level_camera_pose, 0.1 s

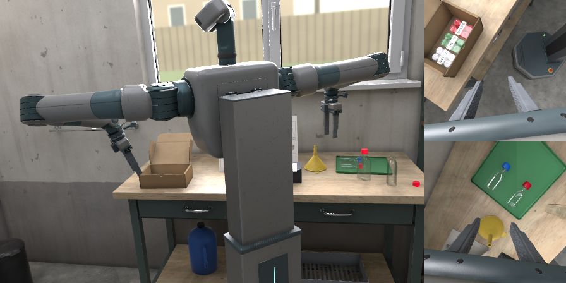R 576 512 1844, -1 100 -1, 22 -1 -98, 69. L -380 529 1547, 30 94 16, 46 0 -89, 60. Base. Camera 690, -2 26 96, 100 8 0
R644628711499600499522499402069 L405632637530594516546500411060 B500500500

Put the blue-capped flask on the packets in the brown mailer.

R661634718499600500486500401069 L405632637531594516546500411060
